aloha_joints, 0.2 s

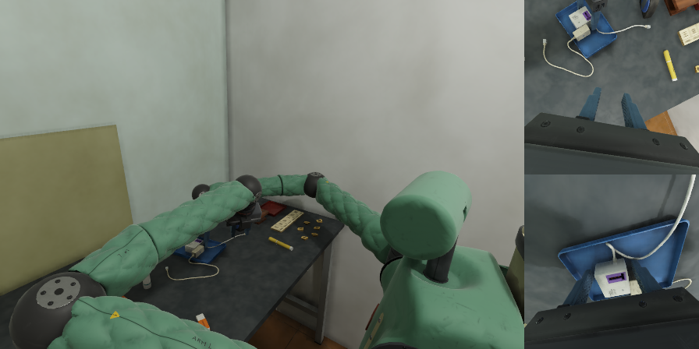R joints 97 45 -96 90 105 -79 131, 868 -224 24, -1 25 -97, -100 -4 0, 68. L joints 108 22 -86 118 90 -78 55, 607 -146 190, 30 -28 -91, -69 -72 -1, 38. Torso joints 445. Camera 161 565 689, 43 -84 -33, -89 -46 2
[1.885, 0.389, -1.492, 2.064, 1.563, -1.359, 0.960, 0.34, 1.691, 0.781, -1.672, 1.564, 1.835, -1.383, 2.286, 0.62, 0.445]

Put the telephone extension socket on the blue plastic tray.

[1.885, 0.389, -1.492, 2.064, 1.563, -1.359, 0.960, 0.34, 1.692, 0.781, -1.671, 1.563, 1.836, -1.385, 2.286, 0.62, 0.445]
